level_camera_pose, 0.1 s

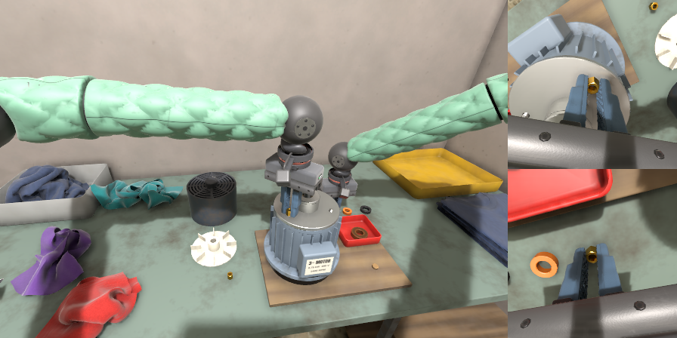R 267 550 658, 0 100 0, -99 0 -12, 12. L 81 360 436, 0 100 0, -82 0 57, 12. Camera 567, 0 50 86, 100 0 0
R567637415500600500401500488012 L520590359500600500418500557012

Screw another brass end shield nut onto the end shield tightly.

R567637415500600500401500488000 L520590359500600500454500589000
